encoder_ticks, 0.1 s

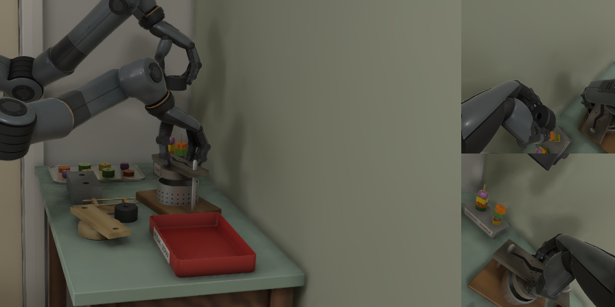R joints 65 26 -54 78 45 -68 38, 706 16 913, 0 1 -100, 93 36 0, 43, tips 17 18 123, 26 77 125, 6 77 125, -15 77 121. L joints 63 23 -17 81 27 -99 29, 713 151 1078, 0 0 -100, -100 2 0, 42, tips 16 -16 124, 26 -75 125, 6 -73 125, -14 -67 121. Torso joints 586. Camera 475 -1632 1344, 20 95 -24, 98 -19 5
2789,2348,1437,2934,2559,1271,2484,43,17,18,123,26,77,125,6,77,125,-15,77,121,2769,2315,1855,2974,2353,920,2373,42,16,-16,124,26,-75,125,6,-73,125,-14,-67,121,586

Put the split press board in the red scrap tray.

2825,2354,1464,2941,2588,1226,2474,28,18,36,119,25,67,123,6,71,124,-15,74,121,2770,2315,1856,2976,2353,918,2373,27,19,-36,120,25,-62,122,6,-67,123,-15,-67,121,586
